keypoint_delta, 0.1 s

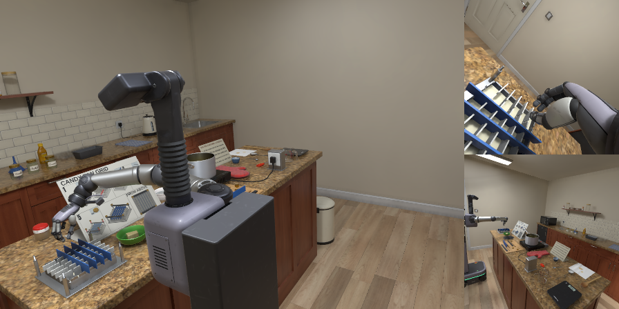R -620 517 994, -9 99 -13, -63 -16 -76, 8, tips 13 29 104, 20 50 105, 5 50 106, -8 34 55. Base. Camera 657, -2 26 97, 100 8 0

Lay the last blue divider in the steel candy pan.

R500500500503501503497500496t500500500i500500500m500500500r500500499 B500500500
